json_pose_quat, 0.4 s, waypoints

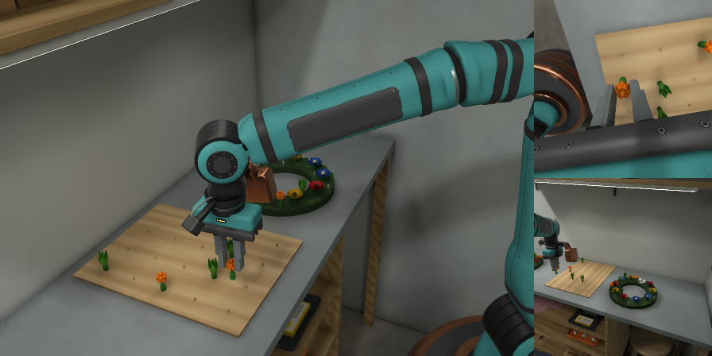R 520 410 112, 0 1 -100, 96 27 1, 21. Camera 35 915 692, 53 -68 -51, -80 -60 -4
{"arm": {"position": [0.520, 0.410, 0.112], "rotation": [0.001, -0.603, -0.798, -0.004], "gripper": 0.021}}

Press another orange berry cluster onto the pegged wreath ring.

{"arm": {"position": [0.541, 0.242, 0.129], "rotation": [0.001, -0.634, -0.773, 0.000], "gripper": 0.000}}
